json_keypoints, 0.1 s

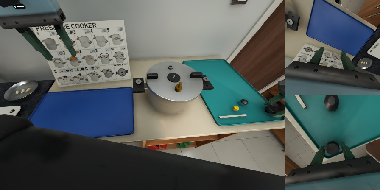R 493 -542 29, 1 -1 -100, 100 1 1, 52. L 397 297 271, 0 0 -100, -46 89 0, 56. Base. Camera 178 13 422, 59 11 -80, 18 -98 0
{"right": {"points": [492.4, -541.2, 149.1, 456.9, -542.2, 28.8, 529.4, -541.8, 29.3]}, "left": {"points": [397.4, 297.0, 390.6, 380.0, 331.1, 270.8, 414.6, 263.8, 270.5]}, "base": [0.0, 0.0, 0.000]}

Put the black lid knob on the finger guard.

{"right": {"points": [492.4, -541.1, 149.2, 477.0, -542.0, 29.1, 509.4, -541.8, 29.3]}, "left": {"points": [397.6, 296.7, 390.8, 380.2, 330.8, 270.9, 414.8, 263.6, 270.6]}}
